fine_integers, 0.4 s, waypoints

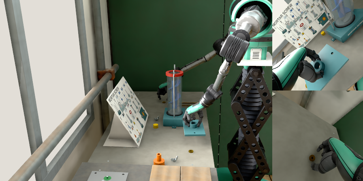R 524 -261 31, 0 0 -100, 97 -25 0, 26, tips 15 18 124, 15 75 125, 6 43 74, -10 40 66, -21 39 59. L 276 262 88, 0 0 -100, -99 10 0, 32, tips 15 -23 124, 23 -69 125, 6 -70 125, -10 -42 57, -22 -41 52. Base. Camera 165 1783 795, 25 -91 -32, -97 -25 -5
52372,-26053,3108,24835,19180,27,2595,1497,1833,12445,1490,7516,12490,633,4341,7400,-958,4011,6581,-2107,3945,5946,27563,26236,8785,-21015,23348,5,3184,1541,-2288,12423,2340,-6944,12518,552,-7000,12535,-1014,-4200,5672,-2168,-4104,5156,0,0,0

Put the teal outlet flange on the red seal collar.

52371,-26060,3098,24834,19179,41,2600,1527,1849,12440,1495,7539,12484,631,4367,7377,-964,4015,6537,-2165,3947,5956,27626,26230,9643,-21009,23375,-10,1727,1722,-4401,11797,2191,-5771,12219,635,-5959,12100,-1025,-4211,5647,-2113,-4060,5204,6,-1,0
